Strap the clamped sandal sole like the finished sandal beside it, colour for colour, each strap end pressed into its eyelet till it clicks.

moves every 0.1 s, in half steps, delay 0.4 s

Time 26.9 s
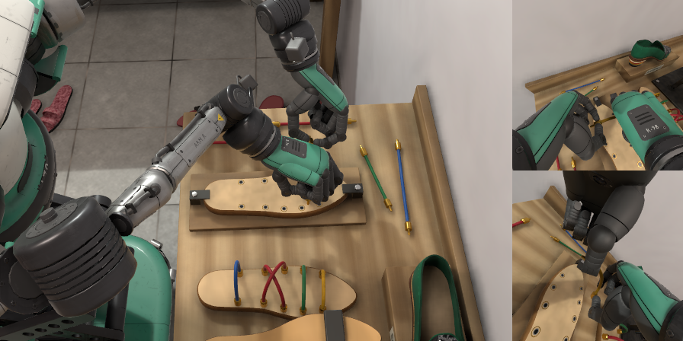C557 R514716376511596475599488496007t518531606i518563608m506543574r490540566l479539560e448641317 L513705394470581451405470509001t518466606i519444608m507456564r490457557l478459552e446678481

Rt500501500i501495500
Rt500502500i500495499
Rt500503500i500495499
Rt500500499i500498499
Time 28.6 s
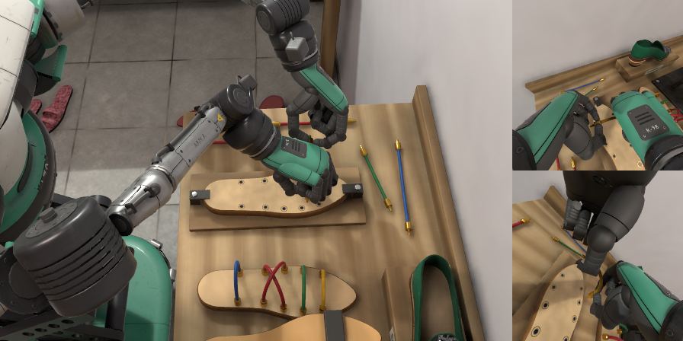C557 R514716376511596475599488496000t518537606i519553608m506543568r490541560l479541555e448641317 L513705394470581451405470509001t518466606i519444608m507456564r490457557l478459552e446678481

Lt500502500m500501506l500500503
Rm500501499 Lm500500506r500503504l500501504
Rt501505498i501494497m500501498r500501499l500500499 Lm500500506r500502504
Rr500501498 Lt500499500r500501503
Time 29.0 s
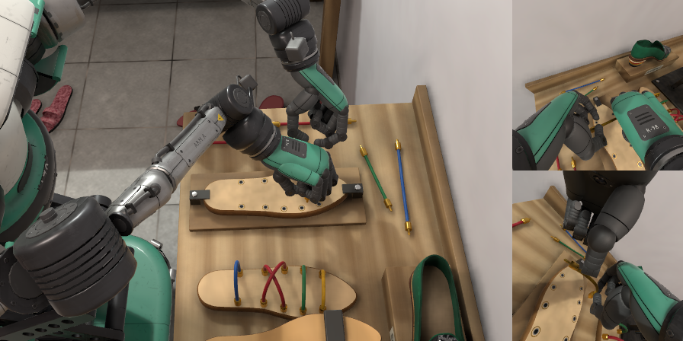C557 R514716376511596475599488496000t517537606i519552608m506543568r490541560l479541555e448641317 L513705394470581451405470509006t518469606i519441608m507456565r490458558l478459552e446678481

R500500502502496502500t501506497i502493496m500500498l500500498 L500496502m500500503r500500502l500500502
R502500502502494502500t501507497m500500498r500501498l500501498 L502488504r500500502
R504502500506486504500i501492495m500500497r500501498 L504478508r500500502
R506502500510478508500t500508496m500501498l500501498 L504470512502502498500r500500502l501500501
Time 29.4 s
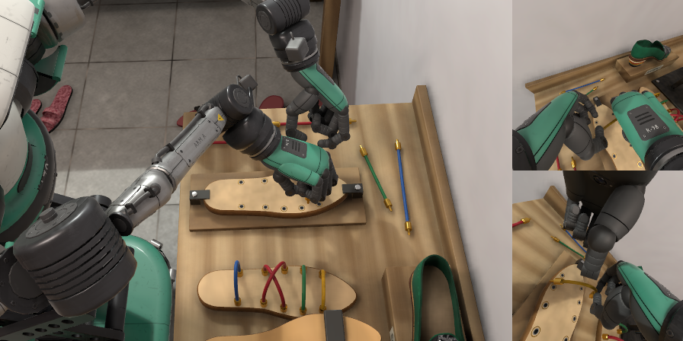C557 R514716376511596475599488496000t518537606i519552608m506544567r490542559l478541554e448641317 L513705394470581451405470509008t518470606i518436608m507457573r490460562l478460556e446678481

R510504500514470512500m500501498r500500498 L500474520506508492500r500500502
R510506502516466512500 L496482532512516484500
R512508502518468512500 L488496544520526478500l500501501
R510510504518472510500 L482506550526534472500
